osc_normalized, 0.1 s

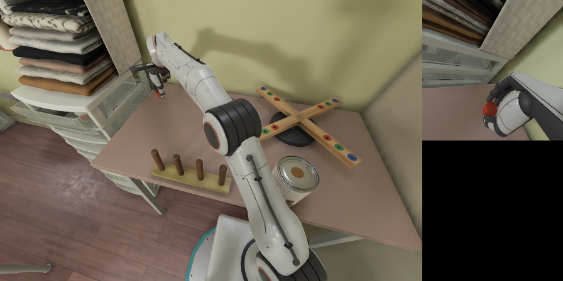R 628 606 80, 4 3 -100, 71 71 5, 32, tips 21 41 176, 34 94 178, 8 94 177, -14 60 80, -31 59 72. Camera 15 178 557, 61 16 -78, 25 -97 0

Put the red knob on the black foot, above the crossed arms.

[0.004, -0.006, 0.002, 0.000, 0.000, 0.000, 0.75, 0.000, 0.000, 0.000, 0.000, 0.000, 0.000, 0.001, 0.010, 0.001, 0.000, 0.000, 0.000, 0.000, 0.000, 0.000]
